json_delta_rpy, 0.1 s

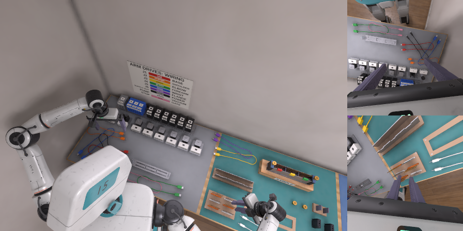R 118 -582 156, 15 33 -93, -81 -50 -31, 27. L 430 96 371, 0 0 -100, 0 100 0, 128. Base. Camera -6 -224 1274, 51 0 -86, 5 -100 3

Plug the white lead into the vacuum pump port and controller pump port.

{"right": {"position": {"x": -6.3, "y": -11.5, "z": -6.1}, "rotation": {"roll": 1.6, "pitch": 2.4, "yaw": -6.7}}}
